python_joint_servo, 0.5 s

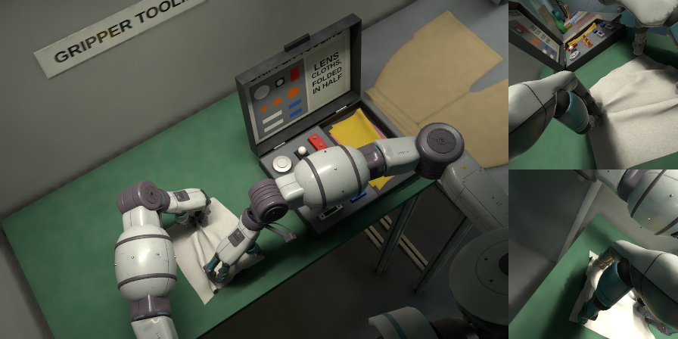R joints 128 -12 -91 84 101 -52 -15, 496 470 34, 0 2 -100, -30 95 2, 112, tips 21 -10 153, 29 119 156, 6 127 155. L joints 97 79 -55 87 119 -81 -68, 667 551 19, 0 0 -100, -30 95 0, 8, tips 22 -44 152, 30 -70 154, 6 -74 154. Torso joints 284. Base. Camera -41 510 1490, 48 -10 -87, -27 -96 -4
right.servo_j([2.236, -0.202, -1.582, 1.468, 1.763, -0.907, -0.263])
right.gripper.move(0.112)
right.move_thumb(0.021, -0.010, 0.153)
right.move_index(0.029, 0.119, 0.156)
right.move_middle(0.006, 0.127, 0.155)
left.servo_j([1.691, 1.382, -0.967, 1.512, 2.070, -1.413, -1.181])
left.gripper.move(0.008)
left.move_thumb(0.022, -0.044, 0.152)
left.move_index(0.030, -0.070, 0.154)
left.move_middle(0.006, -0.074, 0.154)
torso.move(0.284)
base.move(0.000, 0.000, 0.000)

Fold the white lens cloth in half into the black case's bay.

right.servo_j([2.250, -0.251, -1.563, 1.406, 1.785, -0.942, -0.271])
right.gripper.move(0.115)
right.move_thumb(0.021, -0.011, 0.153)
right.move_index(0.030, 0.127, 0.154)
left.servo_j([1.687, 1.382, -0.970, 1.510, 2.069, -1.408, -1.187])
left.gripper.move(0.012)
left.move_thumb(0.022, -0.041, 0.153)
left.move_index(0.030, -0.072, 0.154)
